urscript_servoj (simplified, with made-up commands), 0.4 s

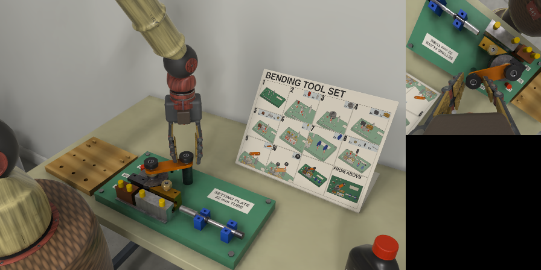R joints -4 4 43 101 0 33 131, 497 34 127, 0 0 -100, -80 60 0, 50. Torso joints 274. Base. Camera -3 -655 754, 53 65 -55, 76 -65 -3
servoj([-0.0697, 0.0639, 0.7493, 1.7573, 0.0048, 0.5676, 2.2783])
rq_move(159)
set_torso([0.274])
set_base([0.000, 0.000, 0.0000])

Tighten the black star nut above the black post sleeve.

servoj([-0.0710, 0.0472, 0.7369, 1.7638, 0.0025, 0.5909, 2.2830])
rq_move(82)
set_base([0.000, 0.000, 0.0004])
